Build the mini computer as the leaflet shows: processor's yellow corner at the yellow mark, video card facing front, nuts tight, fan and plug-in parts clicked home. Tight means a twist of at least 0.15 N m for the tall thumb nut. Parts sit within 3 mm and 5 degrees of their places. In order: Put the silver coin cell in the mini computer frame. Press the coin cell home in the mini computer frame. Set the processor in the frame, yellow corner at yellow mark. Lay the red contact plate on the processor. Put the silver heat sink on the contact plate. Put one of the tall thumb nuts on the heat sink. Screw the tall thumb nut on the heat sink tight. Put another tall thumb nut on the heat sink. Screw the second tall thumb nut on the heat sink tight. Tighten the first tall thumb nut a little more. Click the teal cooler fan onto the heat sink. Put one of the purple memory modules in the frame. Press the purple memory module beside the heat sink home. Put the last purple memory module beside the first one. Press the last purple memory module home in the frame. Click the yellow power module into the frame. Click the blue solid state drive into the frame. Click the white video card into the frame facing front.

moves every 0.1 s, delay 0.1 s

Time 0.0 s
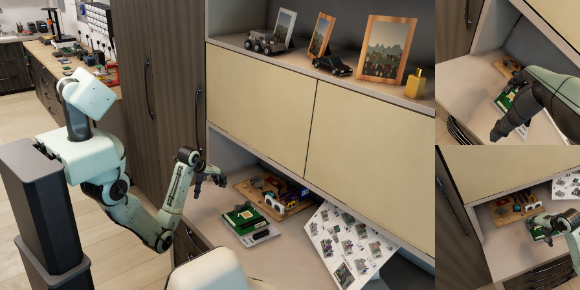C528 R491739585500600500569500572115t519487648i527625649m505626650r484626645e443751520

hold
R500499500502500499500
R500498499505500497500
R499498498509500494500
R498500497512500492500
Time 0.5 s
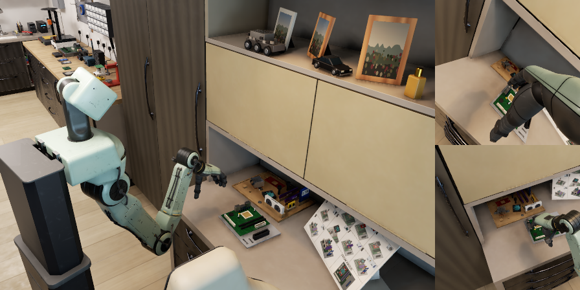C528 R491738586503600505569494572115t519487648i527625649m505626650r484626645e442752518

R498501497513500490500
R498501497514500489500
R498502498514500489500
R498503497514500490500
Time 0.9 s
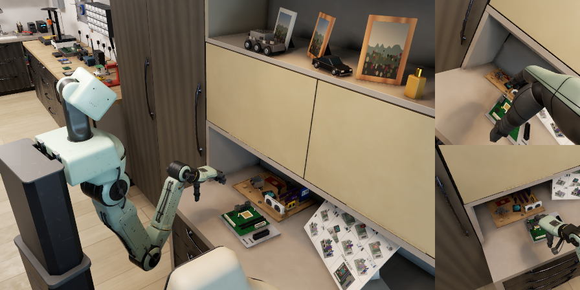C528 R491738585520594527566467568115t519487648i527625649m505626650r484626645e430759501

R498506498512500491500
R499510498509501493500
R499510499506500495500
hold
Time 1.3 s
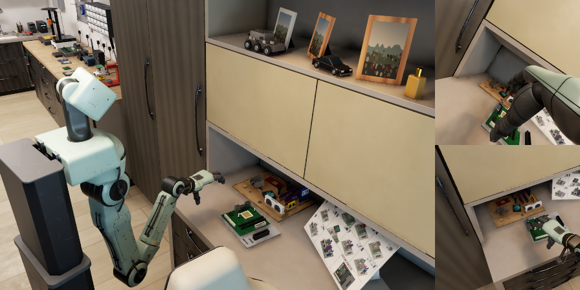C528 R490741585529587539562452562115t519487648i527625649m505626650r484626645e421762490

hold
hold
hold
Ri501500500r500497500
Ri502500500m501500500r500471500
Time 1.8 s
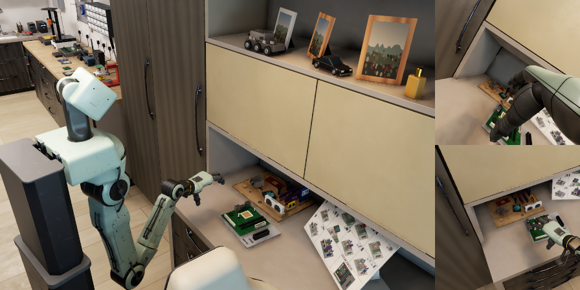C528 R490741585530586540561450561115t519487648i527625649m505626650r484626645e419762487

Ri503500500m502500500r501436480
Rm503500500r502432450
Rr503457443
Rr502486461
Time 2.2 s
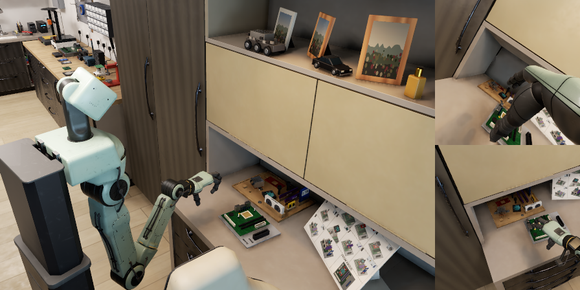C528 R490741585530586540561450561115t519487648i530625649m508626650r485553610e419762487

hold
Rr500500493
R501500499r500501495
R504497497499498499500
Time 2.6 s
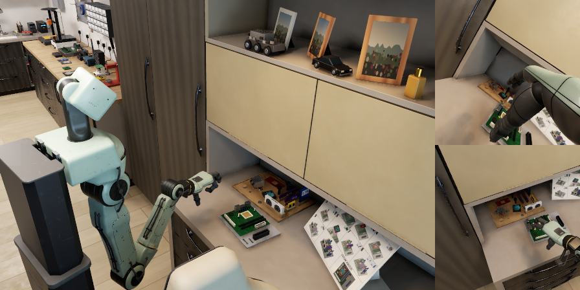C528 R491741585530586540561450561115t519487647i530625649m508626650r487548581e419762487

R509496494497495497500
R516500489496493495500
R521507485495491494500
R524516482494490493500
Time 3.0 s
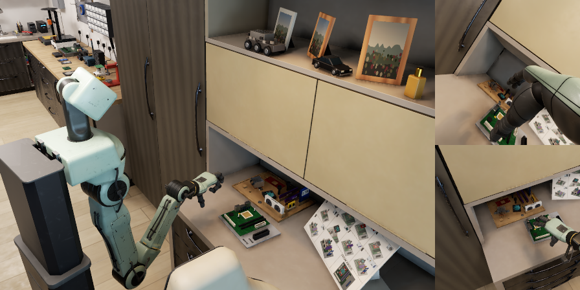C528 R496741581532587539553450569115t519487647i530625649m508626650r487548580e421762487

R523521482495491493500
R518522486496494495500
R511518491
R505510496499499499500
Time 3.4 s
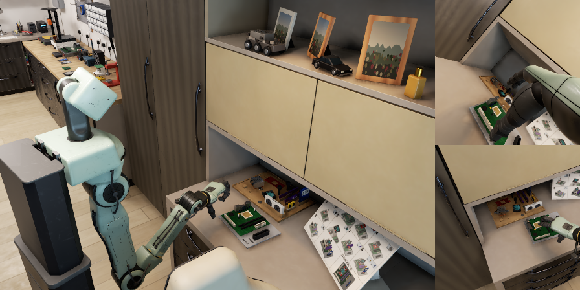C528 R505750575535586537540451578115t519487647i530625649m508626650r487548580e420762485

hold
hold
hold
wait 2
B498500505
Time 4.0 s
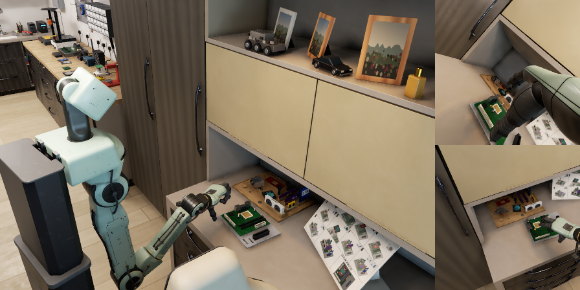C528 R505751574535586536539451578115t519487647i530625649m508626650r487548580e420762484

B494500513
B490500522
R498499500 B487500530
B484499537
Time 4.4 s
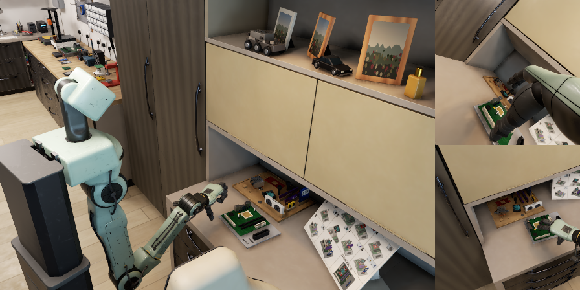C528 R500751576533587537537452579115t519487647i530625649m508626650r487548580e417762483

B480499544
B477499549
B475499555
R499500500 B473499560
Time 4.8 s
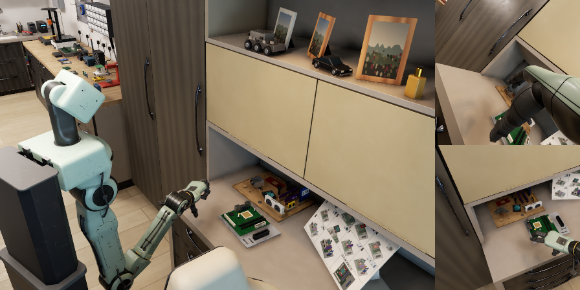C528 R479751582528587541526452584115t519487647i530625649m508626650r487548580e410762479

B472498563
B471498565
B471498565
B470498564
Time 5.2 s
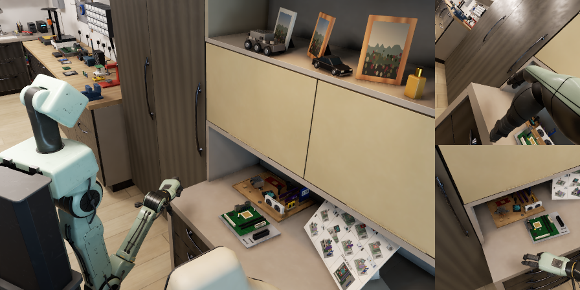C528 R448751585520587546509452587115t519487647i530625649m508626650r487548580e399762470

B471498564
B472498562
B473498558
B475499553
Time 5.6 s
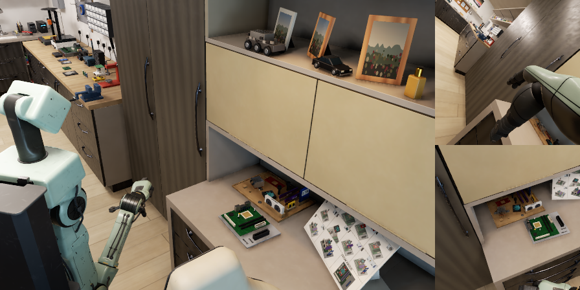C528 R415751582510586549492451587115t519487647i530625649m508626650r487548580e391762460

B478499548
B481499544
B484499537
R501500500 B487499529
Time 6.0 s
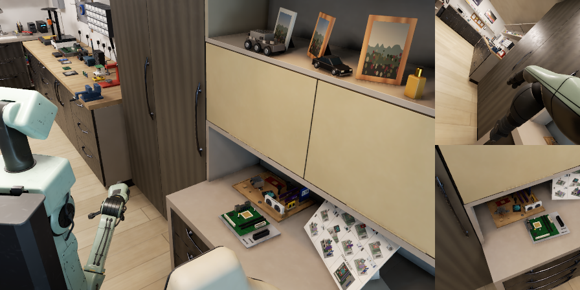C528 R392751575503586550479451585115t519487647i530625649m508626650r487548580e385762451

B490499521
B494499513
R501500501
B505499497
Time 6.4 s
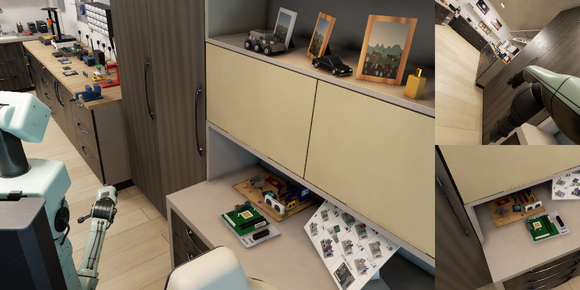C528 R381751570500586550473451583115t519487647i530625649m508626650r487548580e384762446

B512499491
B520499486
B528499481
B535499476
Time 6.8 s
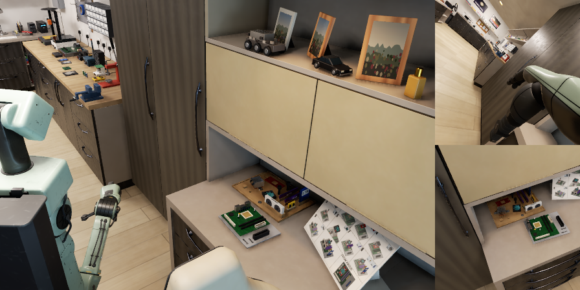C528 R387751575501586550476451584115t519487647i530625649m508626650r487548580e385762451

R501501501 B541499470
B546498464
B551498459
B556498457
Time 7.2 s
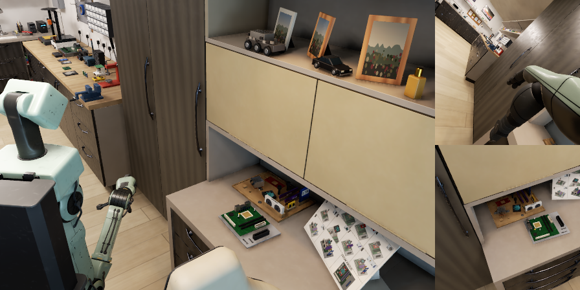C528 R405751594507586550486451586115t519487647i530625649m508626650r487548580e390762474

B559497454
R501501501 B561497450
B562497451
B562497451
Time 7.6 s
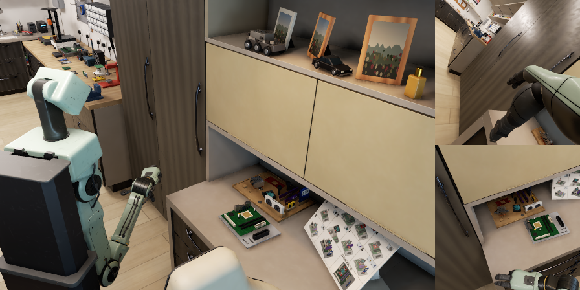C528 R428751613513587548497452587115t519487647i530625649m508626650r487548580e397762492

B561497451
B559497452
B556497455
B552498459
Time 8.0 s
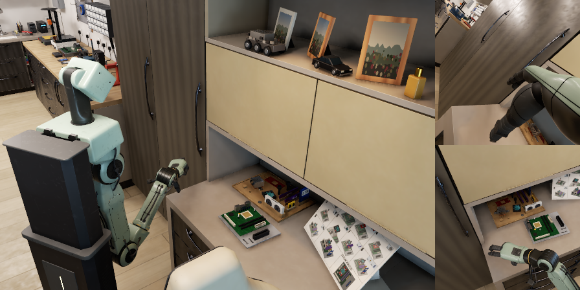C528 R459751630520587546510452587115t519487647i530625649m508626650r487548580e409762517

B547498464
B541498467
R499499499 B535499473
B528499480
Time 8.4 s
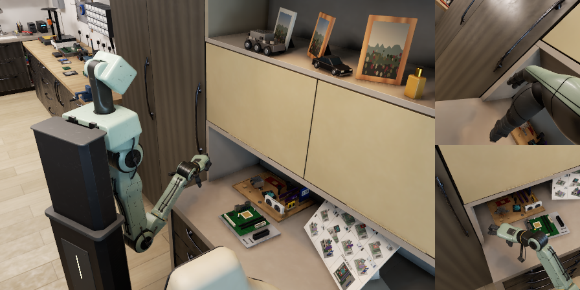C528 R486752641526587543521452585115t519487647i530625649m508626650r487548580e422762534

B521499485
R498499500 B513499491
B506500497
hold
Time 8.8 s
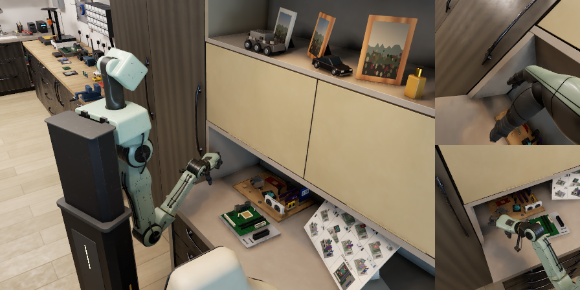C528 R497752645528587542525452584115t519487647i530625649m508626650r487548580e428762542

hold
hold
hold
hold
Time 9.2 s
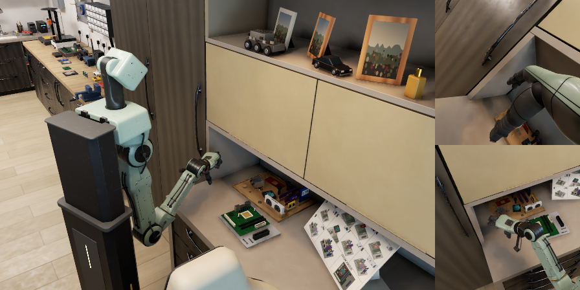C528 R497751645528586542525451584115t519487647i530625649m508626650r487548580e428762542

hold
hold
hold
hold
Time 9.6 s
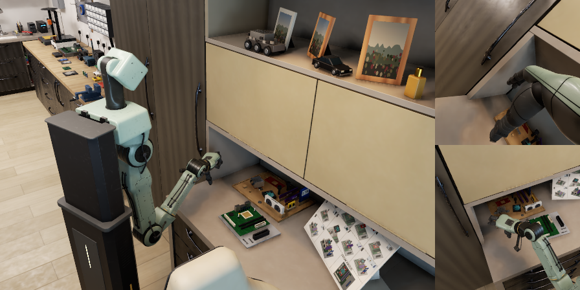C528 R497751645528586542526451584115t519487647i530625649m508626650r487548580e428762542

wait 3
R510494500498498499500t500503501i500494501m500496500
R521490501496495497500t500507501i500491501m500493500
R535495501495493496500t500510501i500489500m500490500
R546502500494492495500t500510500i500490500m500490500
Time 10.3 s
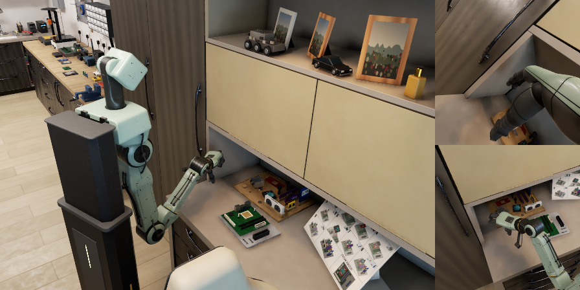C528 R502749645529587540521453586111t520490648i530619650m508622650r487548580e433762546

R551507499494492495500t500510500i500490500m500490500
R552511498495492495500t500510500i500490500m500490500
R551514497495492495500t500511500i500496500m500489500
R550516496495492496500t500505500i500496500m500495500
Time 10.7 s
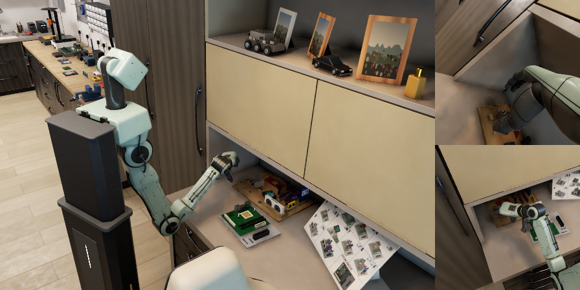C528 R523752645530588537507460591084t520504649i530605650m508609650r487548580e449758554

R549518496493492498500t500504500m500496500
R548519496492492499500t500502500
R544518497491492500500t500512500i500494500m500493499r500500497
R540518497491492501500t500501500i500499500m500499500r500500499
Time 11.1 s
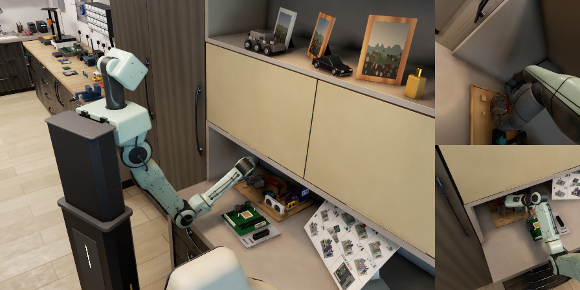C528 R545760643529590532493469595072t520510649i530602650m508602650r487548580e466751559

R535517497490493502500r500500501
R530516496490494504500
R526514497490494505500r500500501
R522513498490494505500
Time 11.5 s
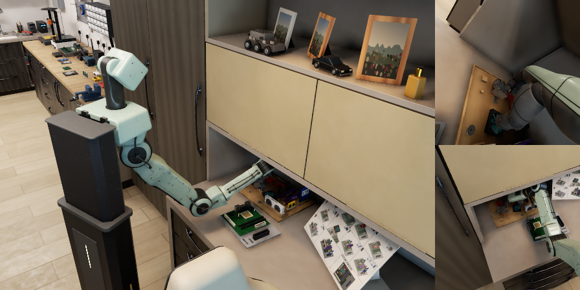C528 R560768641521595521483482597069t520512649i530600650m508601650r487548580e483740565

R518512498490495505500
R515511498491495505500
R512510498492496505500
R508509498493497505500
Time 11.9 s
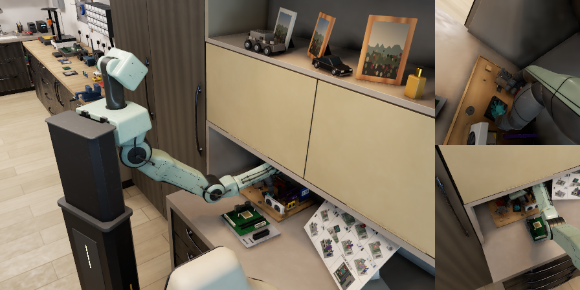C528 R568774639512599508475495597070t519512649i530600650m508601650r487548580e496725570

R503506499495498503500
hold
hold
R500499500
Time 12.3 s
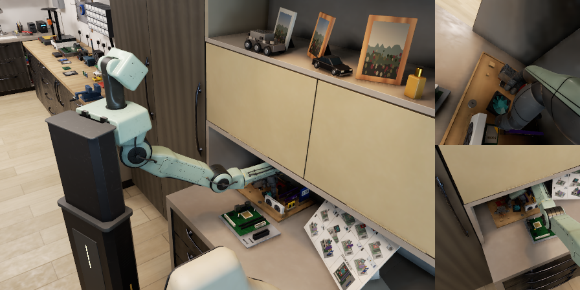C528 R570777638507600501472500596070t519512649i530600650m508601650r487548580e502717573

hold
hold
hold
hold
R500506501
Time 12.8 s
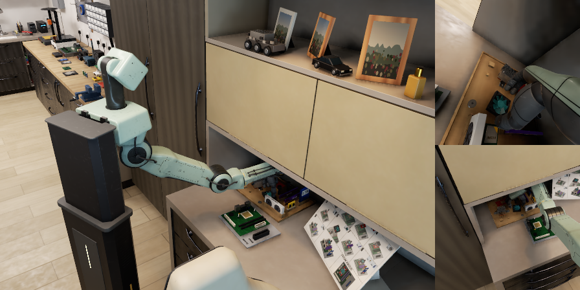C528 R570776638507600502472500596070t519512649i530600650m508601650r487548580e502717573

R500511501501501501500
R500512501
R500511500500500500500
R500509500
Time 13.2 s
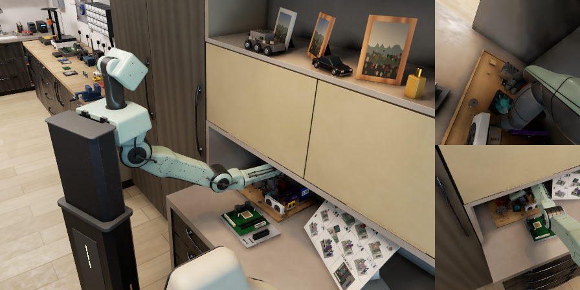C528 R570781639506600502473499596070t519512649i530600650m508601650r487548580e502716573

R500506500
R500503500
R500501500
hold
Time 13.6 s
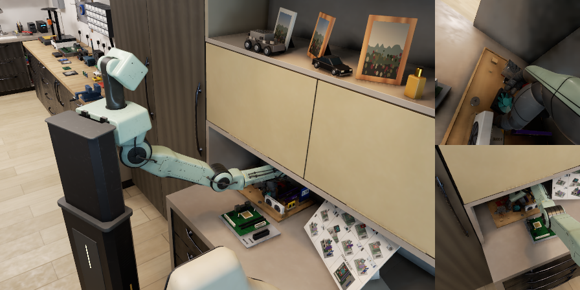C528 R570783639506600502473500596070t519512649i530600650m508601650r487548580e503715574

hold
Rt500503500i500497500m500497500
Rt500505500i500495500m500495500
Rm500495500
Rt500504500i500495500m500495500
Rt500504500i500495500m500495500
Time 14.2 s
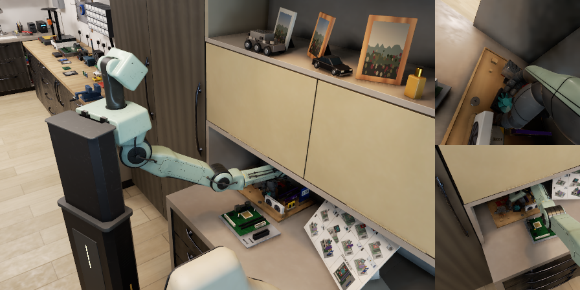C528 R570783639506600502473500596061t520516649i530596650m508596650r487548580e503716574

Rt500504500i500495500m500495500
Rt500499500i500495500m500499500
Rt500506499i500498499m500498499r500500499
Rt501513498i500495499m500495498r500500496
Rt501520497i500493499m500492498
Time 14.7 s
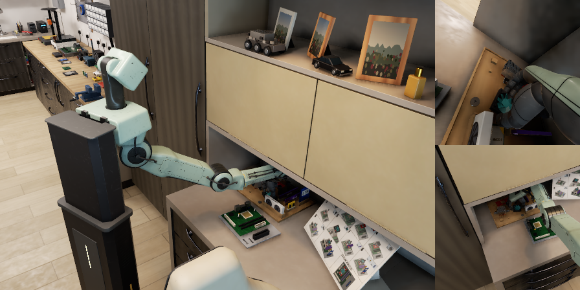C528 R570783639506600502473500596056t520517649i530592650m508592650r487548580e503716574

Rt501518498r500500496
Rt501518498i499490499m500490498r500500497
Rr500500497
Rm499490498r500500497
